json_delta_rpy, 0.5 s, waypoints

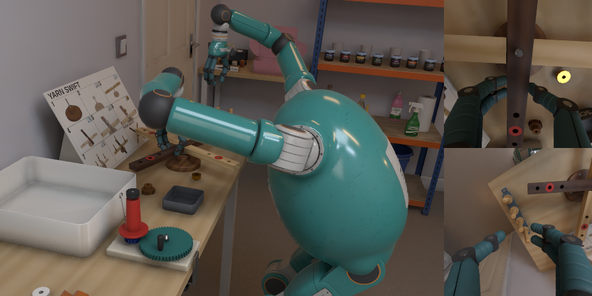R 420 -320 237, 1 1 -100, 41 91 1, 42, tips 0 -30 145, 12 29 147, -12 29 147. L 474 1 72, 0 -5 -100, -91 41 -2, 28, tips 0 22 145, 12 -23 146, -12 -22 146. Base. Camera 22 1222 617, 21 -90 -38, -97 -25 6

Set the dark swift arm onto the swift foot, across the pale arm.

{"right": {"position": {"x": -0.1, "y": -0.2, "z": 0.0}, "thumb": {"thumb_x": 0.0, "thumb_y": 0.3, "thumb_z": 0.0}, "index": {"index_x": 0.0, "index_y": -0.2, "index_z": -0.1}, "middle": {"middle_x": 0.0, "middle_y": 0.3, "middle_z": -0.1}}, "left": {"position": {"x": 0.6, "y": -0.8, "z": 0.0}, "rotation": {"roll": -0.1, "pitch": 0.0, "yaw": -0.1}, "grip": 0.30, "thumb": {"thumb_x": 0.0, "thumb_y": 5.1, "thumb_z": 0.5}, "index": {"index_x": 0.0, "index_y": -5.6, "index_z": 0.3}, "middle": {"middle_x": 0.0, "middle_y": -5.5, "middle_z": 0.4}}}
